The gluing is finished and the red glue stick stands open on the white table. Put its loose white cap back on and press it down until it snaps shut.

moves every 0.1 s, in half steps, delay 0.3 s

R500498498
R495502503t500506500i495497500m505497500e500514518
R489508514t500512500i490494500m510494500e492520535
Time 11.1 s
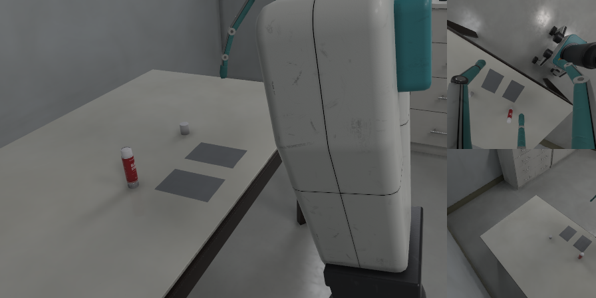C530 R520566443500600500459500409175t500404700i583548700m417548700e604465431

R472520535t500512500i490494500m510494500e473522555
R454532557t500511500i491495500m509495500e450522575
R439546581t500511500i490495500m510495500
R428554594t500511500i490495500m510495500
R423560604t500511500i491495500m509495500
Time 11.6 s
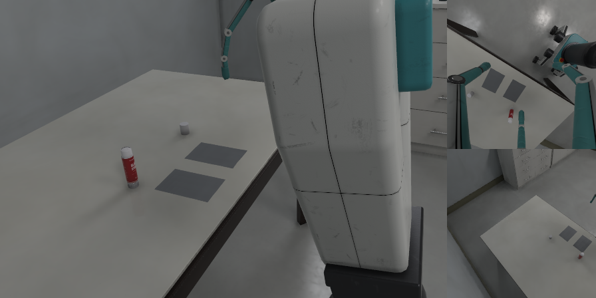C530 R516568448500600500459500409152t500418700i572541700m428541700e600467438

R421562605t500511500i491494500m509494500
R419562607t500511500i491494500m509494500
R419562607t500511500i490494500m509494500
R419562607t500511500i490495500m510494500
R419562607t500511500i490494500m510495500
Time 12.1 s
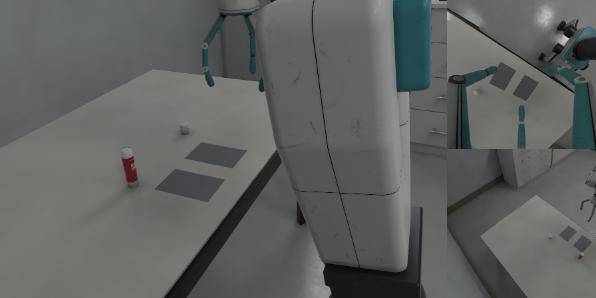C530 R502579468501600499459499409116t500436700i556532700m444532700e584474457

R419562607t500511500i490494500m510495500
R419562607t500512500i490494500m510494500
R419562607t500512500i490494500m510494500
R419562607t500511500i490494500m510494500
R419564607t500505500i495497500m505497500
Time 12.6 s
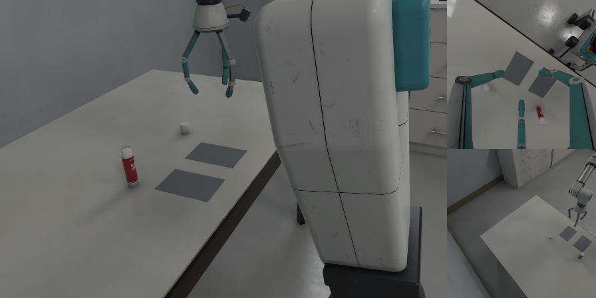C530 R486592489501600499459499409081t500454700i541524700m459524700e566485470

R419568603t500503500i496498500m505497500
R422572599t500505499i495497499m505497499
R428576592t500509498i489494498m511494498
R437574580t500499500i499500500m501500500
R446570566m497502501
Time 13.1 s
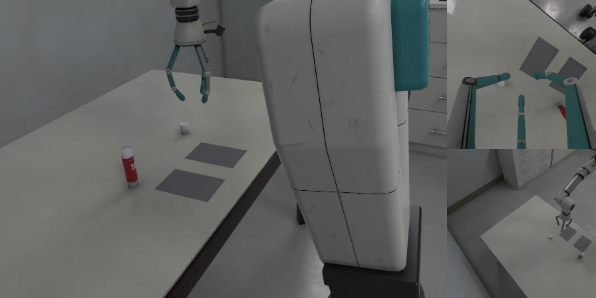C530 R471605510501600499458499409058t500465700i531518700m469518700e544493476

R461558547
R473546531t500499500
R484528517
R492514506i501500500
hold
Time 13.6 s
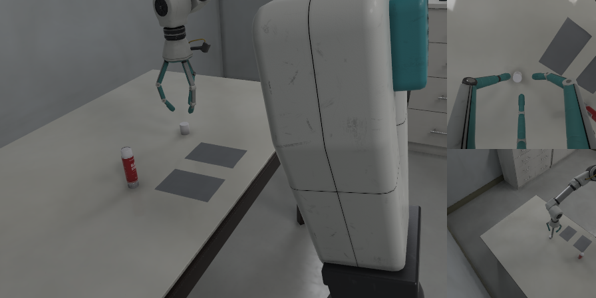C530 R461618523501600499458499409057t500465700i530517700m470518700e528504478

hold
hold
hold
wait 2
R501494496
R503492495
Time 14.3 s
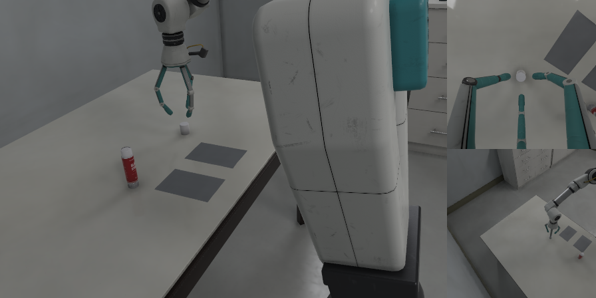C530 R460621524500600500459500409057t500465699i530517700m470518700e526505478

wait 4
R500506498t500503500i497498500m503498500
R500518498t500508499i490494498m511494498
R500538498t500502500i498499500m502499500
R500554498t500506499i493496498m508495498
R502560498t500499501i502501501m498501501
